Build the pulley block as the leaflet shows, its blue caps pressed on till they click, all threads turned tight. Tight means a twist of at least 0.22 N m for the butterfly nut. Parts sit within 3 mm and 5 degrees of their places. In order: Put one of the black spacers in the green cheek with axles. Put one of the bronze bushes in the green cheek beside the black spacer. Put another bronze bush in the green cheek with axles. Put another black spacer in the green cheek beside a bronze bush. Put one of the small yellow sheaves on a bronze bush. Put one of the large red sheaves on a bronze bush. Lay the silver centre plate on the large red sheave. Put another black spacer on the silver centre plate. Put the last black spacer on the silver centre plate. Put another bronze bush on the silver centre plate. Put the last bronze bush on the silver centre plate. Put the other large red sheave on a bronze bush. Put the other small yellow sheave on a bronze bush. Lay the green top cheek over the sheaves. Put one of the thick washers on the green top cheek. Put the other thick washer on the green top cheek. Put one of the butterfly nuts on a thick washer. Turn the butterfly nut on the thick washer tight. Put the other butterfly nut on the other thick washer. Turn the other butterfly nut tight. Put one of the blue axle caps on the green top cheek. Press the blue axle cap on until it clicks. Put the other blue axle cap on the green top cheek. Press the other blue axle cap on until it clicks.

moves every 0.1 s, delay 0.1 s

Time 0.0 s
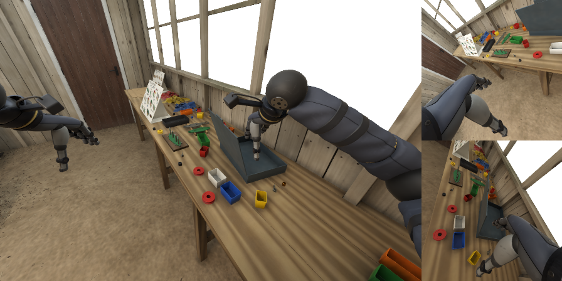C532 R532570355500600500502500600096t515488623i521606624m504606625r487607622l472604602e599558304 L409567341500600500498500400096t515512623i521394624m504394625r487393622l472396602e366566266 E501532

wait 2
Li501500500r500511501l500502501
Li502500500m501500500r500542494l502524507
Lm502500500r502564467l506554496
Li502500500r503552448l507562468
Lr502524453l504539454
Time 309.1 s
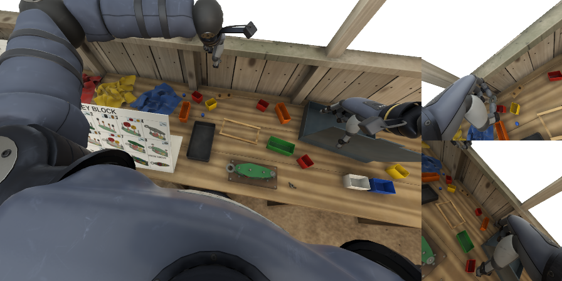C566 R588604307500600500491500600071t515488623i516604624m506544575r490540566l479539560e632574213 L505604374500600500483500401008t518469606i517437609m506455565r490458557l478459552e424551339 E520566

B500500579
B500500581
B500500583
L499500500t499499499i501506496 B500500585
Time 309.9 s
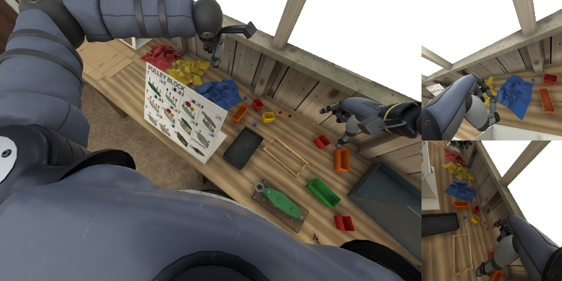C566 R588604307500600500491500600071t515488623i516604624m506544575r490540566l479539560e632574213 L505604374500600500483500401009t517470607i518437609m506455565r490458557l478459552e424551340 E520566

B500500582
B500500580
B500500577
B500500574
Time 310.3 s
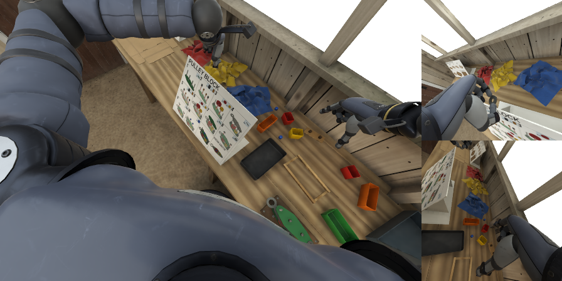C566 R588604307500600500491500600071t515488623i516604624m506544575r490540566l479539560e632574213 L505604374500600500483500401009t517470607i518437609m506455565r490458557l478459552e424551339 E520566

B500500570
B500500566
L501500499 B500500561
B500500556
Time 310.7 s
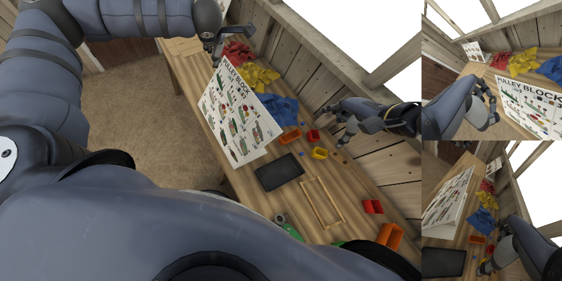C566 R588604307500600500491500600071t515488623i516604624m506544575r490540566l479539560e633574214 L505604374500600500483500401009t517470607i518437609m506455565r490458557l478459552e423551339 E520566

B500500551
B500500545
R501500499 L501500500 B500500538
B500500531
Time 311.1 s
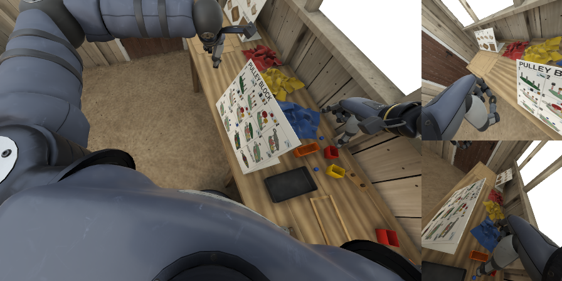C566 R588604307500600500491500600071t515488623i516604624m506544575r490540566l479539560e633574215 L505604374500600500483500401009t517470607i518437609m506455565r490458557l478459552e422551338 E520566

B500500525
B500500519
L501499500 B500500511
R501500499 L501499500 B499500504
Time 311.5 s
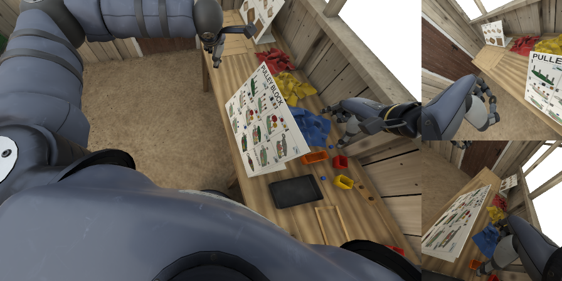C566 R588604307500600500491500600071t515488623i516604624m506544575r490540566l479539560e633574216 L506604374500600500483500401009t517470607i518437609m506455565r490458557l478459552e421551338 E520566

B495500501
L501500499 B486500500
B475500499
B465500499
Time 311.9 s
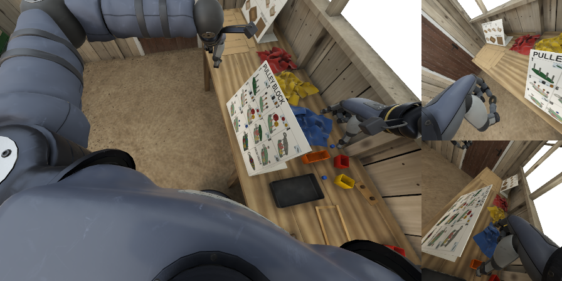C566 R588605307500600499491501600071t515488623i516604624m506544575r490540566l479539560e632573216 L506605374500600499483499401009t517470607i518437609m506455565r490458557l478459552e421551337 E520566

R497497494 B456500500
B449500500
B442500500
L500499499 B437500500
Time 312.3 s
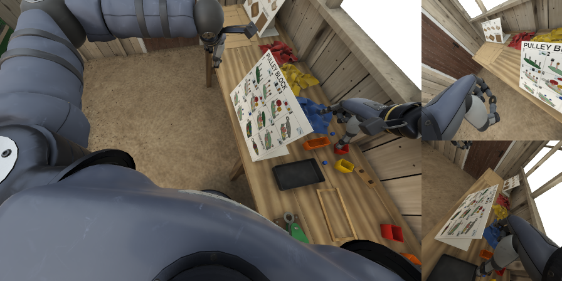C566 R588604307500600500491500600071t515488623i516604624m506544575r490540566l479539560e634574220 L506604374500600500483500401009t517470607i518437609m506455565r490458557l478459552e422551340 E520566

B434500500
B432500499
B431500499
B433500500
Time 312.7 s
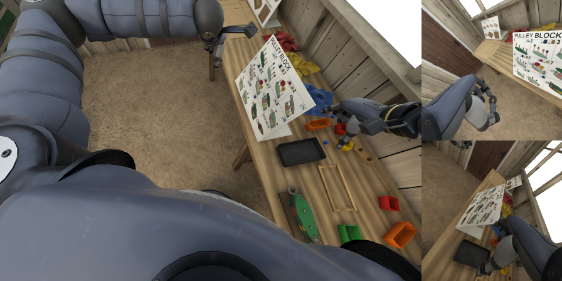C566 R588604307500600500491500600071t515488623i516604624m506544575r490540566l479539560e634574220 L506604374500600500483500401009t517470607i518437609m506455565r490458557l478459552e422551341 E520566

B436500500
B441500500
B447500500
B454500500
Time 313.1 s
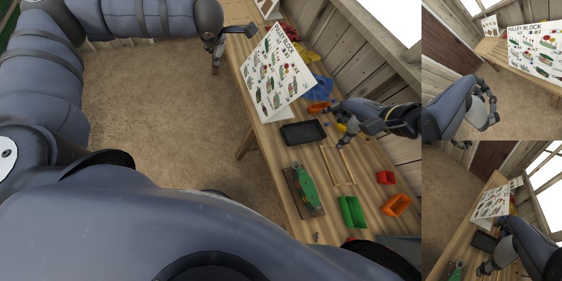C566 R588604307500600500491500600071t515488623i516604624m506544575r490540566l479539560e634574220 L506604374500600500483500401009t517470607i518437609m506455565r490458557l478459552e422551341 E520566

B462500500
B472500500
B482500500
B492500499
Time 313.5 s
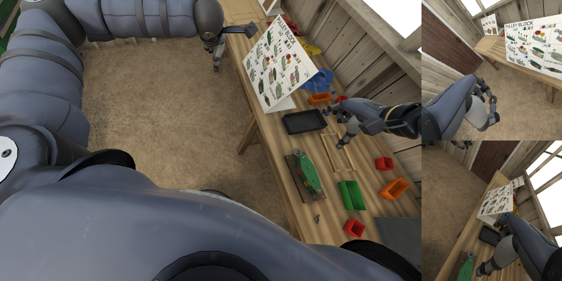C566 R588604307500600500491500600071t515488623i516604624m506544575r490540566l479539560e634574219 L506604375500600500483500401009t517470607i518437609m506455565r490458557l478459552e422551340 E520566

B499500494
B501500484
B500500472
R501500498 L502499498 B500500460
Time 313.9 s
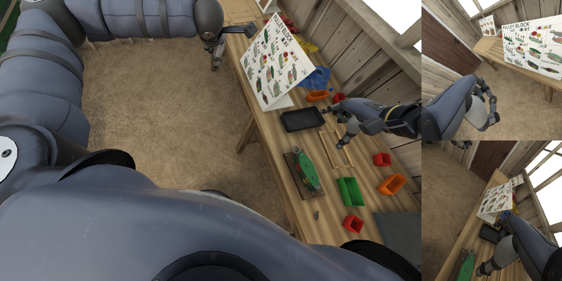C566 R588604307500600499491501600071t515488623i516604624m506544575r490540566l479539560e633574217 L506604374500600500483500401009t517470607i518437609m506455565r490458557l478459552e420551336 E520566

R501499496 B500500450
R502499497 B500500441
B500500433
L501501501 B500500427
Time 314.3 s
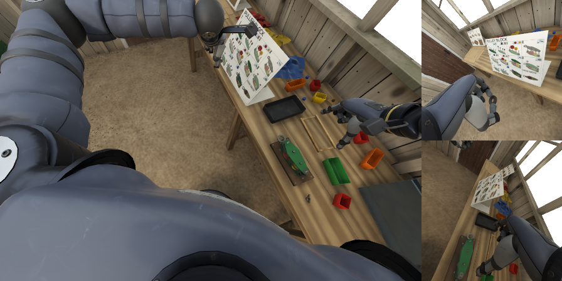C566 R588604307500600500491500600071t515488623i516604624m506544575r490540566l479539560e633573220 L506604374500600500483500401009t517470607i518437609m506455565r490458557l478459552e418551336 E520566

B500500424
R500500498 B500500422
B500500422
B500500423
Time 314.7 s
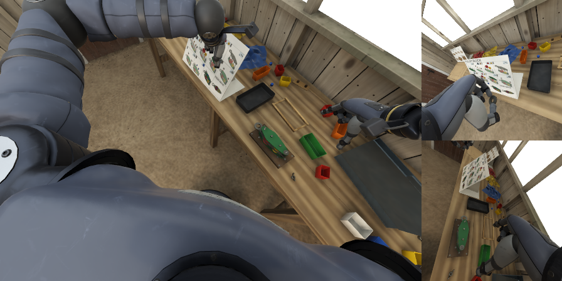C566 R588604307500600500491500600071t515488623i516604624m506544575r490540566l479539560e633573220 L506604374500600500483500401009t517470607i518437609m506455565r490458557l478459552e418551335 E520566

B500500427
B500500433
R499500501 B500500441
B500500449
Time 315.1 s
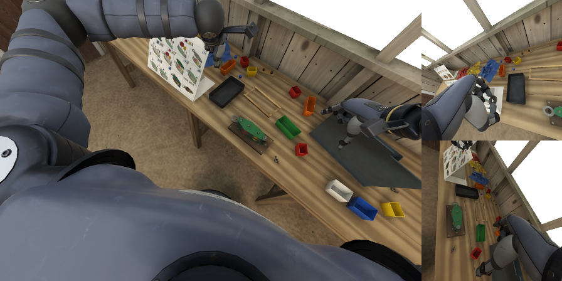C566 R588604307500600500491500600071t515488623i516604624m506544575r490540566l479539560e633573219 L506604374500600500483500401009t517470607i518437609m506455565r490458557l478459552e419551336 E520566

B500500459
L498500500 B500500471
B500500483
R498500502 L497500501
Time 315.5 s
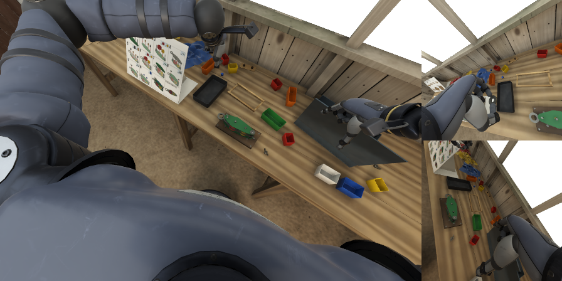C566 R588604307500600500491500600071t515488623i516604624m506544575r490540566l479539560e632573217 L506604374500600500483500401009t517470607i518437609m506455565r490458557l478459552e420551338 E520566

hold
R498499501
hold
R500500499
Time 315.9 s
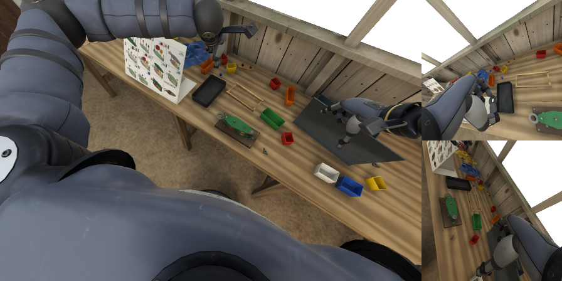C566 R588604307500600500491500600071t515488623i516604624m506544575r490540566l479539560e633574216 L506604374500600500483500401009t517470607i518437609m506455565r490458557l478459552e421551338 E520566

hold
hold
hold
hold
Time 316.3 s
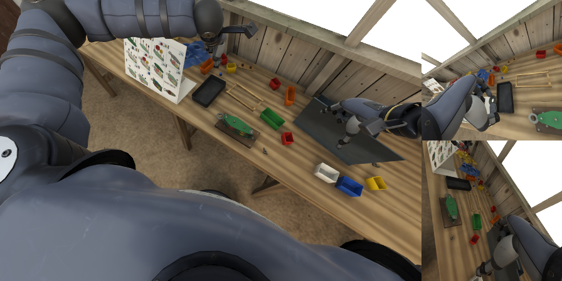C566 R588604307500600500491500600071t515488623i516604624m506544575r490540566l479539560e633574217 L506604374500600500483500401009t517470607i518437609m506455565r490458557l478459552e421551338 E520566

hold
R500502500 L500502500
R500508500e500508500 L500508500e500508500
R500516500e500516500 L500515500e500516500
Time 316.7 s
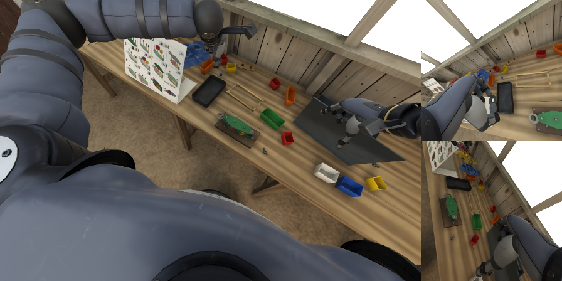C566 R588605307500600500491500600071t515488623i516604624m506544575r490540566l479539560e633574217 L506605374500600500483500401009t517470607i518437609m506455565r490458557l478459552e421551338 E520566

R500522500e500521499 L500522500e500521500
R500525500e500521498 L500525500e500523500
R500524500e500521499 L500525500e500523500
R500521499e500521500 L500521500e500521500
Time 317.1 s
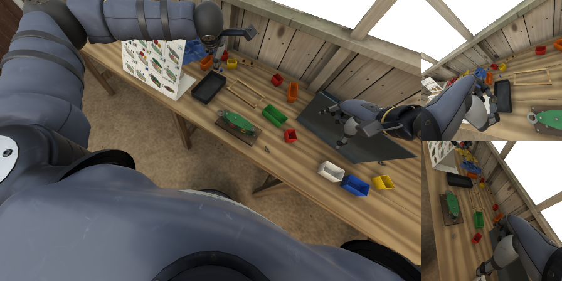C566 R588606307500600500491500600071t515488623i516604624m506544575r490540566l479539560e633573216 L506606374500600500483500401009t517470607i518437609m506455565r490458557l478459552e421551338 E520566

R500520500e500522500 L500520500e500521500
R500519500e500521500 L500519499e500520500
R500519500e500520500 L500519499e500520500
R500519500e500519500 L500519500e500520500
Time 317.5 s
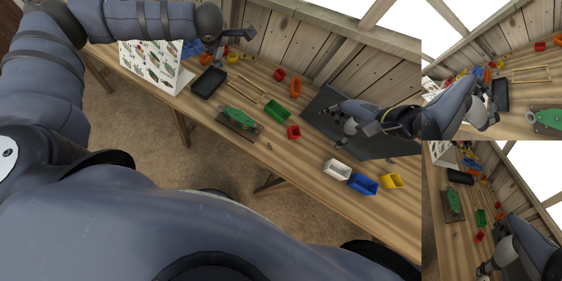C566 R588606307500600500491500600071t515488623i516604624m506544575r490540566l479539560e633573216 L506606374500600500483500401009t517470607i518437609m506455565r490458557l478459552e421551338 E520566

R500519500e500519500 L500519500e500519500
R500516500e500518501 L500516500e500517500
R499510500e501516502 L500510500e500513500
hold
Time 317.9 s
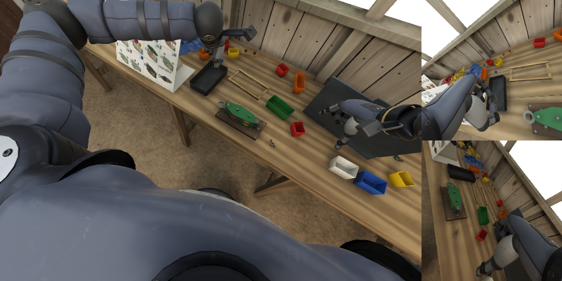C566 R588605307500600500491500600071t515488623i516604624m506544575r490540566l479539560e633573216 L506605374500600500483500401009t517470607i518437609m506455565r490458557l478459552e421551338 E520566

hold
hold
R500501499
hold
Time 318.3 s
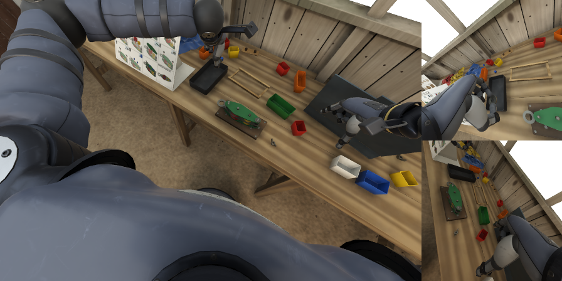C566 R588604307500600500491500600071t515488623i516604624m506544575r490540566l479539560e633574217 L506604374500600500483500401009t517470607i518437609m506455565r490458557l478459552e421551338 E520566

hold
hold
hold
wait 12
R510492502500502500500t500506502i500498501 L504505495500504500500
